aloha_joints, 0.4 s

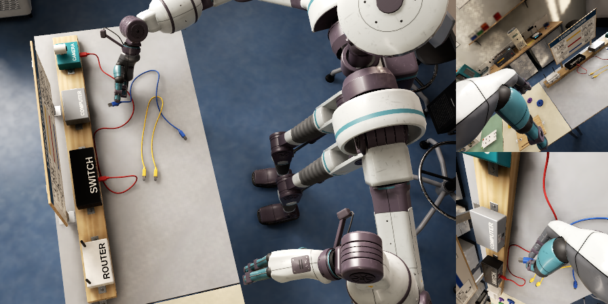R joints 49 44 -41 86 93 -60 113, 742 -169 79, 21 97 -9, 6 -11 -99, 0, tips 22 45 153, 24 72 155, 9 56 79. L joints 1 69 68 129 88 -108 21, 372 535 527, 0 0 -100, -100 0 0, 119, tips 21 14 152, 30 -130 154, 6 -130 154. Torso joints 524. Base. Camera 662 674 1711, -16 -35 -92, -98 13 12
[0.009, 1.202, 1.186, 2.256, 1.544, -1.881, 0.359, 1.00, 0.021, 0.014, 0.152, 0.030, -0.130, 0.154, 0.006, -0.130, 0.154, 0.857, 0.771, -0.722, 1.498, 1.629, -1.041, 1.964, 0.00, 0.022, 0.045, 0.153, 0.024, 0.072, 0.155, 0.009, 0.056, 0.079, 0.524, 0.000, 0.000, 0.000]

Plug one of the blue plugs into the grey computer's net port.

[0.008, 1.201, 1.184, 2.256, 1.543, -1.881, 0.359, 1.00, 0.021, 0.014, 0.152, 0.030, -0.130, 0.154, 0.006, -0.130, 0.154, 0.895, 0.714, -0.724, 1.342, 1.703, -1.050, 2.156, 0.00, 0.023, 0.059, 0.149, 0.026, 0.057, 0.150, 0.009, 0.056, 0.079, 0.524, 0.000, 0.000, 0.000]
